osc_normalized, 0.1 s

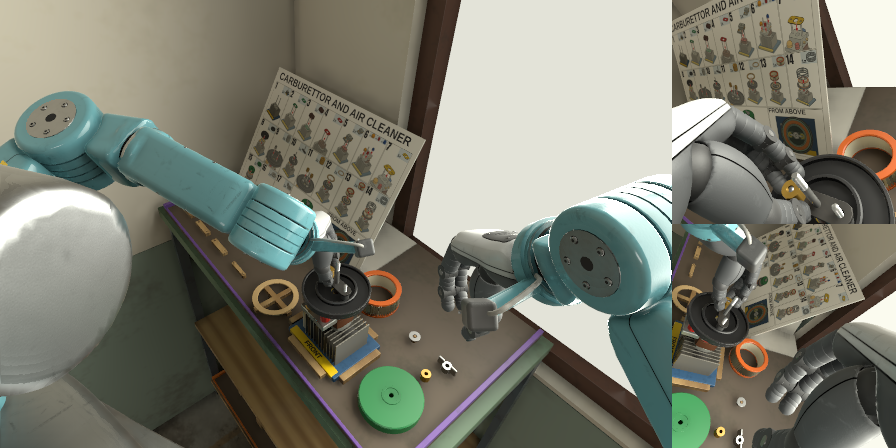R 400 -305 265, 0 0 -100, 84 54 0, 23, tips 15 28 124, 23 65 125, 7 65 126. L 484 -113 165, 14 -20 -97, -90 -43 -5, 15, tips 13 -33 124, 24 -62 126, 6 -63 125. Base. Camera 82 -282 620, 71 28 -64, 40 -92 4

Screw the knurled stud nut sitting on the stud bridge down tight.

[0.000, 0.000, 0.000, 0.000, 0.000, 0.000, 0.53, 0.000, 0.000, 0.000, 0.000, 0.000, 0.000, 0.000, 0.000, 0.000, -0.004, 0.001, -0.001, 0.003, -0.003, -0.251, 0.75, -0.002, -0.025, -0.010, 0.000, -0.011, -0.007, 0.000, -0.017, -0.009, 0.000, 0.000, 0.000]
